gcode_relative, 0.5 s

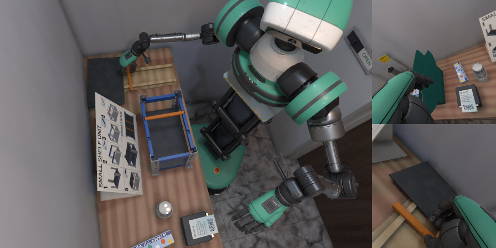R 347 -530 67, 0 0 -100, 98 -22 0, 23, tips 15 27 124, 21 66 126, 4 66 125, -12 67 122, -28 69 110. L 397 346 435, 0 0 -100, -100 0 0, 96, tips 15 12 123, 21 -106 124, 4 -106 125, -13 -107 122, -28 -104 102. Base. Camera 669 239 1228, -32 -27 -91, -80 58 10

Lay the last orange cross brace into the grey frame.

T1 G91 G1 X3.6 Y0.6 Z-30.0 A-0.2 B-0.5 C0.0 S23.3
